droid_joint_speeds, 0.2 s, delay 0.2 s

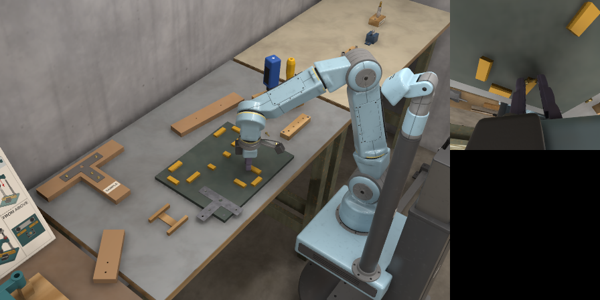R joints -4 11 41 112 -27 70 -13, 361 258 24, 0 1 -100, 67 -74 0, 19. Torso joints 312. Base. Camera -307 1201 1107, 47 -58 -66, -77 -63 1

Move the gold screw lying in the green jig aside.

[0.35, 0.09, -0.07, 0.02, -0.02, -0.12, -1.07, 1.00, 0.000, 0.000, 0.000, 0.00]
